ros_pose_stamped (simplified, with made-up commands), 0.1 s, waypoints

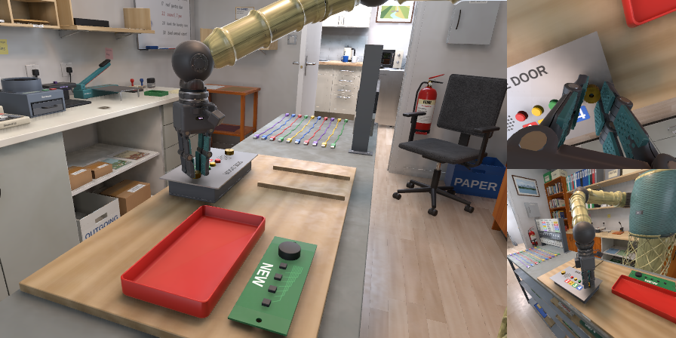R 806 152 92, 0 0 -100, 32 95 1, 21. Camera 235 671 367, 57 -74 -34, -78 -62 3
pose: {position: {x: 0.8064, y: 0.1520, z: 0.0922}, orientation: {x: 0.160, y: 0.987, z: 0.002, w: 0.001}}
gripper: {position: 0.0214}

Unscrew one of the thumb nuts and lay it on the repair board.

pose: {position: {x: 0.8061, y: 0.1518, z: 0.0916}, orientation: {x: -0.060, y: 0.998, z: 0.002, w: 0.000}}
gripper: {position: 0.0189}
